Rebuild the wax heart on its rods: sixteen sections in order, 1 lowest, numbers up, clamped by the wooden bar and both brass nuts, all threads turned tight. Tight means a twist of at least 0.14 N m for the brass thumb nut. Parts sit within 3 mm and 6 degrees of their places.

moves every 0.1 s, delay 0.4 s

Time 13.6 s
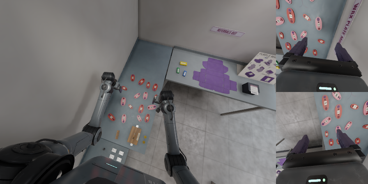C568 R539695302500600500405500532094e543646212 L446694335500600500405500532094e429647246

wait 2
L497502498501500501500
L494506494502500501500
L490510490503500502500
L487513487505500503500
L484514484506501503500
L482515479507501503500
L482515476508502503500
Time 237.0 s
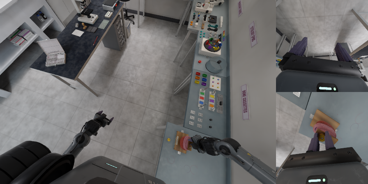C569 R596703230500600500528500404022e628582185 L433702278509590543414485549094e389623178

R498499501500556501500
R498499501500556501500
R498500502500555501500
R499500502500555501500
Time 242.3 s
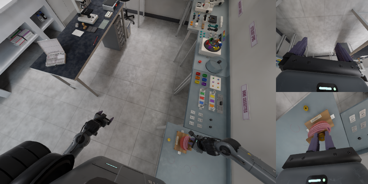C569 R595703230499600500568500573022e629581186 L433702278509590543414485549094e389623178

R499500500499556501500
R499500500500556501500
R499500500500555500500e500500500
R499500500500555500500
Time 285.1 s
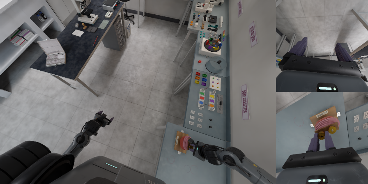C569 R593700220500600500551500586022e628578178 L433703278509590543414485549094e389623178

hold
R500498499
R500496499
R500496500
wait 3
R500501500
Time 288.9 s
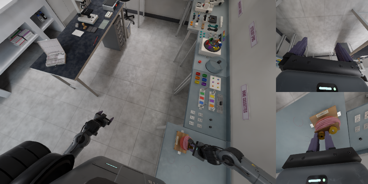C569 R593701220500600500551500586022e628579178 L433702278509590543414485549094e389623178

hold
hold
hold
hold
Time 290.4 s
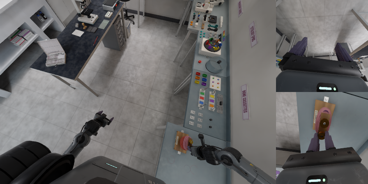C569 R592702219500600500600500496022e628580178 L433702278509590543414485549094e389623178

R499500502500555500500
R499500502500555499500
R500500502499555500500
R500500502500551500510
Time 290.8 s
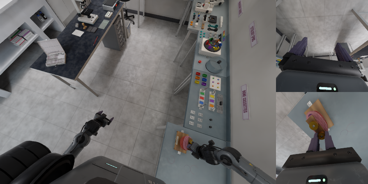C569 R592702220500600500564500423022e628580178 L433702278509590543414485549094e389623178

R500500501500532500505
R500500500500511500500
R500500500
R500500500500496500500
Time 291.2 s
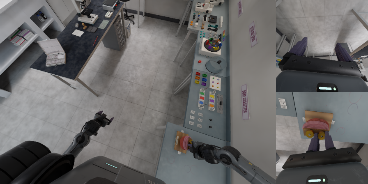C569 R591702221500600500486500401022e628581179 L433702278509590543414485549094e389623178

R499500500500475500500
R498501498500453500500
R499501496500443500500
R499500496500441500500e501496502
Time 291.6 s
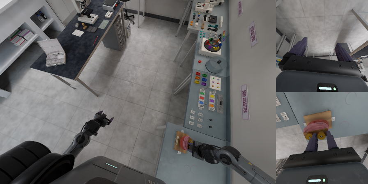C569 R591702221500600500469500405028e628581179 L433702278509590543414485549094e389623178

R501500496500441500500
R502500498500441500500
R503501497500441500500
R504501498500441500500
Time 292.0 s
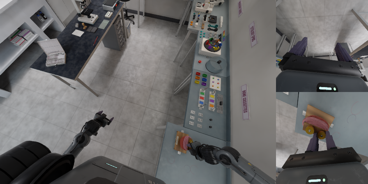C569 R591702220500600500537500407027e628581178 L433702278509590543414485549094e389623178

R505500499500441500500
R504500501500441500500
R504501502500441501500
R503501502500440501500
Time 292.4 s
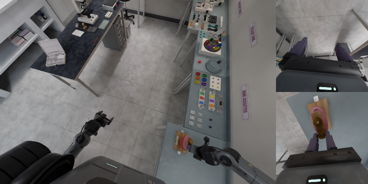C569 R592703219500600500596500471027e628580178 L433703278509590543414485549094e390623178

R503500503500441500500
R503500503500445500473e501498505
R501500502500466500500
R501500501500488500500
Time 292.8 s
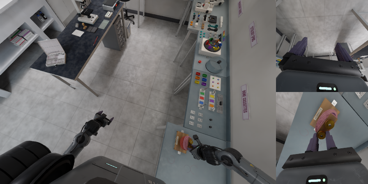C569 R593703219500600499582501557027e628580178 L433703278509590543414485549094e389623178

hold
hold
hold
R500500500500505500500
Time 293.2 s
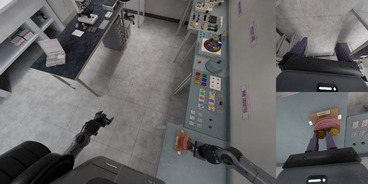C569 R594703220500600499532500595025e628579179 L433703278509590543414485549094e389623178

R499500498500525500500
R498500497500547500500
R497500497500557500500
R497501498500559500500
R496501498500559500500
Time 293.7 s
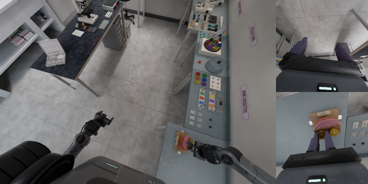C569 R594703220500600499533501595022e628579179 L433703278509590543414485549094e390623178

R496501499500559500500
R496501500500559500500
R496501501500559499500e501501505
R496501502500559500500
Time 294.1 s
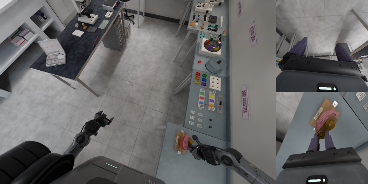C569 R593703219500600500591500542022e628580178 L433703278509590543414485549094e389623178

R497500503500560500500
R497500503499559500500
R498501504499559500500
R499501504500559500500
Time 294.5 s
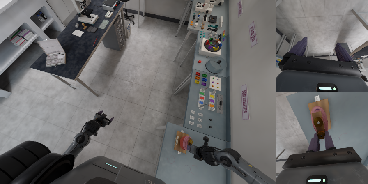C569 R591703219500600500589500455022e628580178 L433703278509590543414485549094e390623178

R500501504500555500510
R500501502499534500505
R500500501500512500500
R500500500500502500500
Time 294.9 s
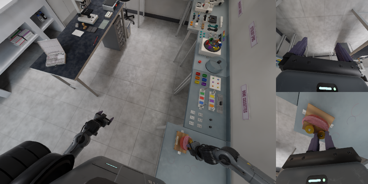C569 R590703220500600500531500405022e628582179 L433702278509590543414485549094e389623178

R500500500500496500500
R500500499500474500500
R500500497500452500500e501496503
R500500496500443500500
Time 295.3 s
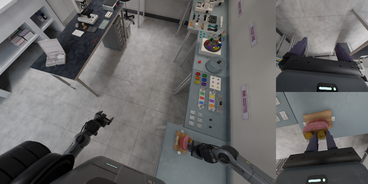C569 R590703221500600500468500405031e628582179 L433702278509590543414485549094e389623178

R501500497500441500500
R502500495500441500500
R503500496500441500500
R504500497500441500500
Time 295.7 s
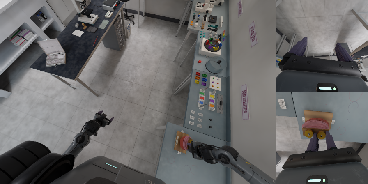C569 R590703220500600500505500400027e628582180 L433702278509590543414485549094e389623178

R504500498500442500500
R504500499500441500500
R504500501500440500500
R504500502500441501500
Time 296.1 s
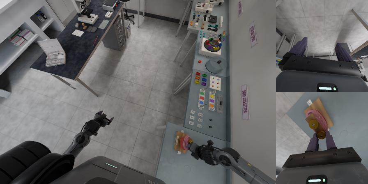C569 R591703219500600500581500441027e628581179 L433702278509590543414485549094e389623178

R504500502500441501500
R503500503500441500500e501498505
R502500503500445500473
R501499503500466500500
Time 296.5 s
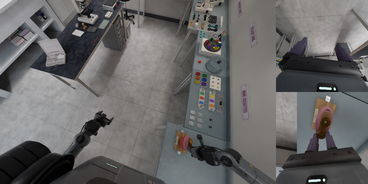C569 R593703219500600500596500527027e628580178 L433702278509590543414485549094e389623178

R500500500500488500500
R500500500
hold
hold
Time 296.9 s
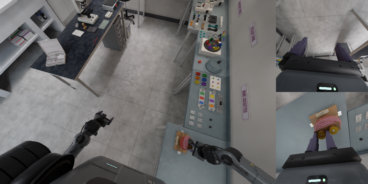C569 R594703220500600500542500591027e628579179 L433703278509590543414485549094e389623178

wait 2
R499500498500525500500
R498500497500550500500
R497500497500558500500
R496500498500558500500
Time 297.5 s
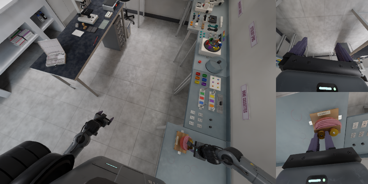C569 R594703220500600500532500595022e628579179 L433703278509590543414485549094e389623178

R496500498500559500500
R496500499500560500500
R496500500500560500500e500501503
R496500501500559500500e500501505
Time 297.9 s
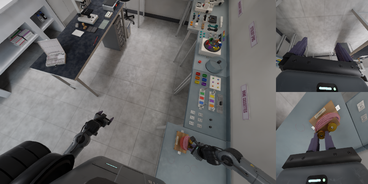C569 R594703219500600500579500561022e628580178 L433703278509590543414485549094e389623178

R496500502499559500500
R497500503499559500500
R498500503500559500500
R498500504500559500500
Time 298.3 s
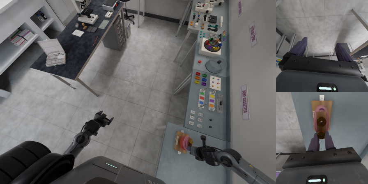C569 R592703218500600500597500476022e628580178 L433703278509590543414485549094e390623178

R499500504499559500500
R500500504500555500510
R500500502500534500505
R500500501499512500500
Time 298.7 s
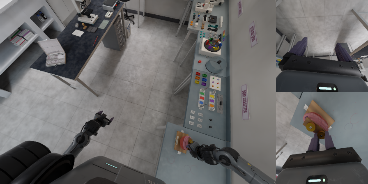C569 R591703219500600500551500414022e628581179 L433702278509590543414485549094e389623178

hold
R500500500500496500500
R500500498500475500500e501497502
R500500496500452500500
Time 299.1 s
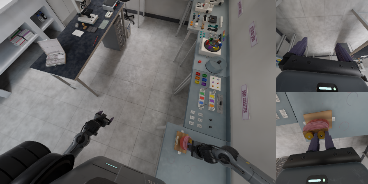C569 R590703221500600500470500405022e628582179 L433702278509590543414485549094e389623178

R501500497500443500500
R501500495500441500500
R502500496500441500500
R503500497500441501500
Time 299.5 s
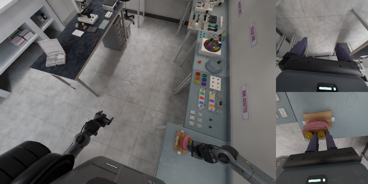C569 R590703221500600499483499401027e628582180 L433703278509590543414485549094e389623178

R503500497500441501500
R504500498500441500500
R504500499500441500500e501496502
R504500501500441500500
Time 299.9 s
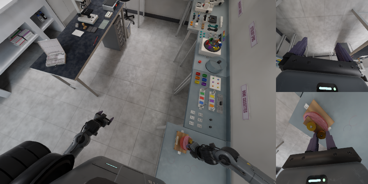C569 R591703219500600499566499424027e628581179 L433703278509590543414485549094e389623178

R505499502501441500500
R504500501500441501500
R503500503500441501500
R502500505500445500473
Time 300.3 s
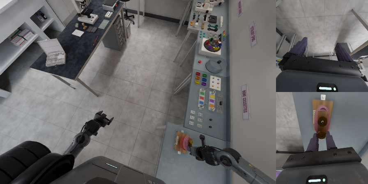C569 R592703218500600499600500504027e628580178 L433702278509590543414485549094e389623178

R501500502500466500500
R500500500500488500500
hold
hold
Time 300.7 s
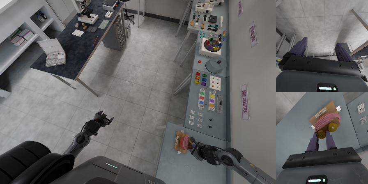C569 R594703219500600500559500581027e628579178 L433703278509590543414485549094e389623178

R500500500500500500500
R500500500500504500500
R499500498500525500500
R498500497500547500500
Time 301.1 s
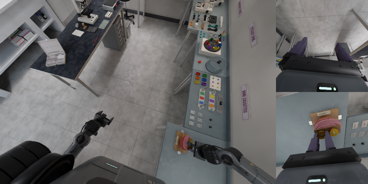C569 R594703220500600500532500595023e628580179 L433703278509590543414485549094e389623178

R497500497500557500500
R496500498500559500500
R496500499500559500500e500500503
R496500499500559500500
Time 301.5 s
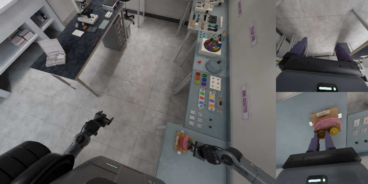C569 R594703220500600500547500588022e628580178 L433703278509590543414485549094e389623178

R496500500500559500500
R496500501500559500500
R496500502500559500500
R497500503500559500500
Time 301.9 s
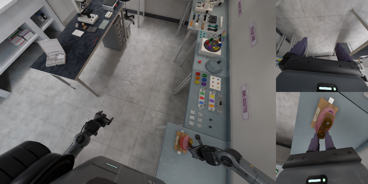C569 R593703218500600500598500520022e628580178 L433703278509590543414485549094e389623178

R498500504499559500500
R499500504499559500500
R500500504500559500500e500501505
R500500504500555500510
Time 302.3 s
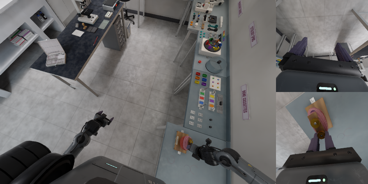C569 R591703219500600500577500436022e628581178 L433703278509590543414485549094e390623178

R501500502500534500505
R500500501500512500500
R500500500
hold
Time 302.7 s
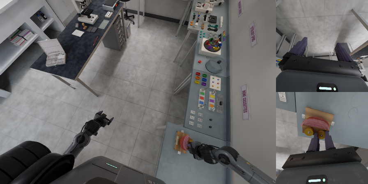C569 R590703221500600500498500400022e628582179 L433703278509590543414485549094e390623178

hold
hold
hold
hold
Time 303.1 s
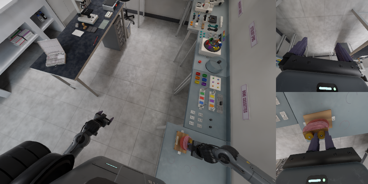C569 R590703221500600500468500405022e628582180 L433702278509590543414485549094e389623178

hold
R500500500500496500500
R500500498500475500500
R500500496500453500500
R500500496500443500500
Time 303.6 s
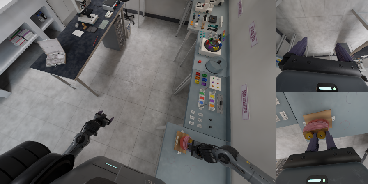C569 R590703221500600500468500405027e628582180 L433702278509590543414485549094e389623178

R501500496500441500500
R502499497500441500500
R503499497500441500500
R504500498500441500500e501496500
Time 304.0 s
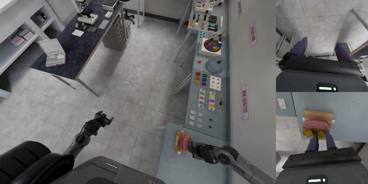C569 R590703220500600500504500400027e628582179 L433702278509590543414485549094e389623178

R504500498500441500500e502494501
R504500500500441500500
R504500500500441501500
R504500501500441501500
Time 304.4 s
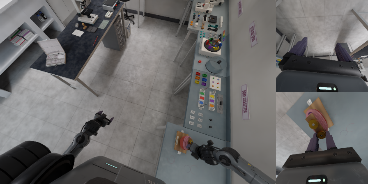C569 R591703219500600499581500441027e628581178 L433702278509590543414485549094e389623178

R504500502500441500500
R503500503500441500500
R502500503500445500473
R501500502500466500500
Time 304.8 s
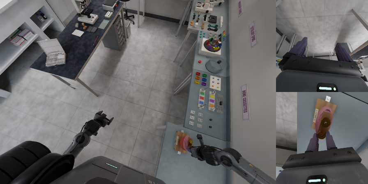C569 R593703219500600499596500526027e628579179 L433702278509590543414485549094e389623178

R501500501500488500500
R500500500
hold
hold
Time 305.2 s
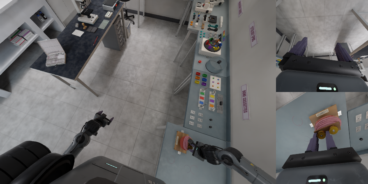C569 R594703220500600500542500591027e628579179 L433702278509590543414485549094e389623178

hold
hold
R499500498500525500500
R498500497500550500500
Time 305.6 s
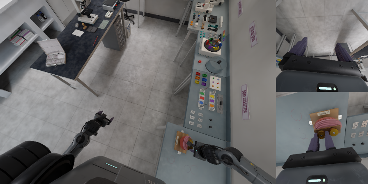C569 R594703220500600500532500595022e628579179 L433702278509590543414485549094e389623178

R497500497500558500500
R496500498500559500500
R496500498500559500500e501498502
R496500499500559500500
R496500500500559500500
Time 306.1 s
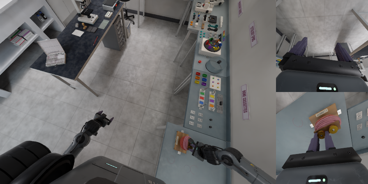C569 R594703219500600500564500577022e628580178 L433702278509590543414485549094e389623178

R496500501500559500500
R496500502500559500500
R497500503500559500500
R498500503500559500500
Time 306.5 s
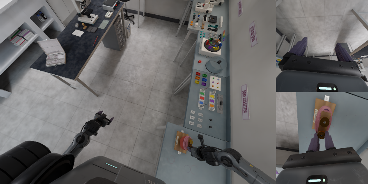C569 R592703218500600500600500498022e628580178 L433702278509590543414485549094e389623178

R499500504500559500500
R500500504499559500500
R500500504499555500510
R501500502500534500505
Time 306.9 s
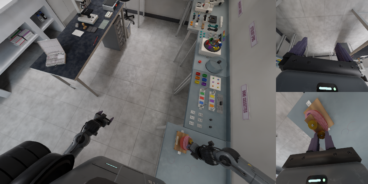C569 R591703219500600500561500421022e628581179 L433702278509590543414485549094e389623178

R500500500500512500500
R500500500
hold
hold
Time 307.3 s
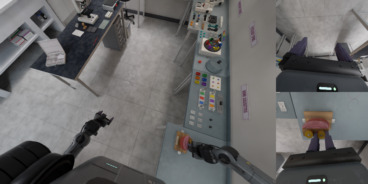C569 R590703221500600500478500402022e628582179 L433702278509590543414485549094e389623178

R500500500500496500500
R500500498500475500500e500498503
R500500496500453500500
R500499496500443500500
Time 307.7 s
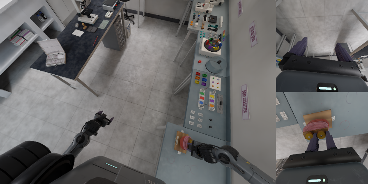C569 R590703221500600500468500405027e628582179 L433702278509590543414485549094e389623178

R501500496500441500500
R502500496500441500500
R503500497500441500500
R504500497500441500500
